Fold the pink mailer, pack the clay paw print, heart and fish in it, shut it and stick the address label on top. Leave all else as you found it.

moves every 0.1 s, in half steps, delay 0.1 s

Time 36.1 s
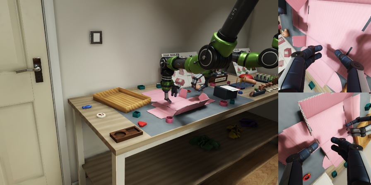C519 R595598558451586486417449477033t500474646i512525647m488524647e668539498 L553610541539579548450561439029t500532649i512486646m488486646e578534450

R421502442500504500500 L392482442513458493500
R419532436 L399516460509470496500
R421568436 L408550481
R442600453 L437554496
R468612473
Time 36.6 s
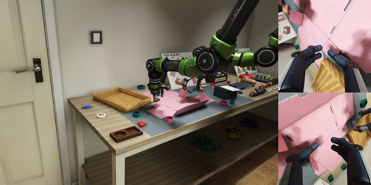C519 R579601547450586489416449482033t500474646i512525647m488524647e661537498 L532609533529573562469568434013t500516646i512486646m488486646e573535444

R489586488 L487514499500498500500
L499502498
hold
hold
hold
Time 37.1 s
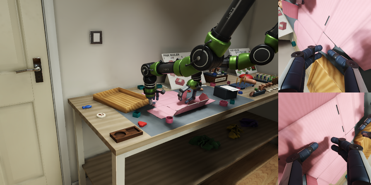C519 R575616544450586489416449482033t500474646i512525647m488524647e656535499 L527614533529573562470568434013t500516646i512486646m488486646e570533447

R502500499
hold
hold
R504498499 L502498501
R506496498
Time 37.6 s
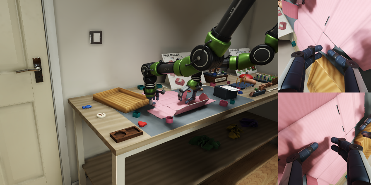C519 R575616544450586489416449482033t500474646i512525647m488524647e656535499 L527614533529573562470568433013t500516646i512486646m488486646e570533447

L502500501
hold
hold
hold
R499514498 L497510497501502502500
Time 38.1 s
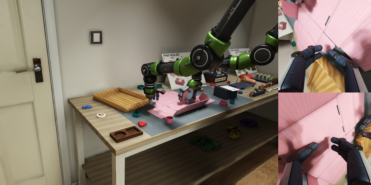C519 R575616544450586489416449482033t500474646i512525647m488524647e657535499 L527614533529573562470568433013t500516646i512486646m488486646e569533447

R499524496500502500500 L495522495
R499524496 L495530495
L498526499
Rt500497501 L502518501
Rt500495502 L505510505
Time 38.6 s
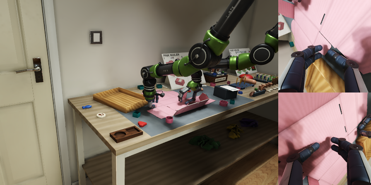C519 R575618544450586490416449482029t500478644i512525647m488524647e656535500 L527618533529573562469568434013t500516646i512486646m488486646e568532449

R497508495t500494502 L512504507
R494508493 L517502510t500501500
R494508491t500493503 L515500510
R494508491t500492503 L515502509
Rt500491503
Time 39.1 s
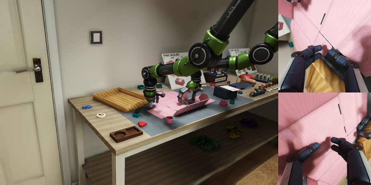C519 R574618543451586490415450482029t500478644i512525647m488524647e655534500 L527619534528573562468568434014t500517645i512486646m488486646e568532450

hold
Rt500491503
Lt500498500
Rt500490503
Lt500497500
hold
Rt500489502 L514498505499502498500
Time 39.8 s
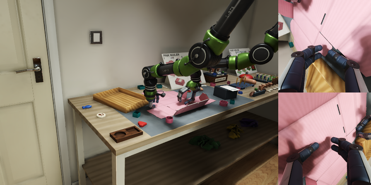C519 R574617543451587490415450482031t500476645i512525647m488524647e655534500 L527619534528574562468568434014t500517645i512486646m488486646e568532450

L514490507t500497500
L514488507498502499500t500496500
L514486507498500499500
Rt500489503 L514486507496500499500t500493498
L514488507496500499500t500491497
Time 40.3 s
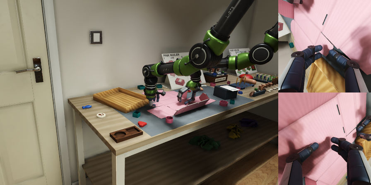C519 R574617543451587490415450482032t500475645i512525647m488524647e655534500 L528617535528575560467566433017t500520647i512486646m488486646e569532450

L514488507496500499500t500490497
L514486507496500499500
L515486509496500501500t500491497
L515486509494500502500t500491497
L517484508494500502500
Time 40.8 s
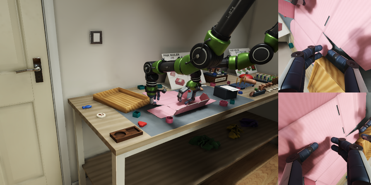C519 R574617543451587490415450482033t500474645i512525647m488524647e655534500 L529614535526577557466563430013t500516646i512486646m488486646e570532450

L517482510494500502500
L520482511492500502500
L520482511492500502500
Rt500489502 L520482513490500503500t500499500
L521482515490500503500t500501501
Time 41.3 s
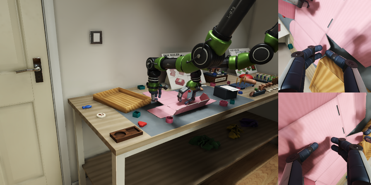C519 R574617543451587490415450482033t500474646i512525647m488524647e655534500 L531610536524581553465559427007t500510643i512486646m488486646e571532451

L521482515492500502500t500502502
L523482517494500502500t500503502
L525482518t500504502
L530484519t500504502
Rt500490503 L530490521t500505502
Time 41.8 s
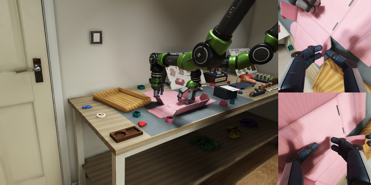C519 R574617543451587490415450482033t500474645i512525647m488524647e655534500 L534606539523584549464554424009t500512644i512486646m488486646e572532453

L533498522t500505502
L538504525t500506502
L543512530
Rt500490502 L546518533t500509503
L546524533t500511504
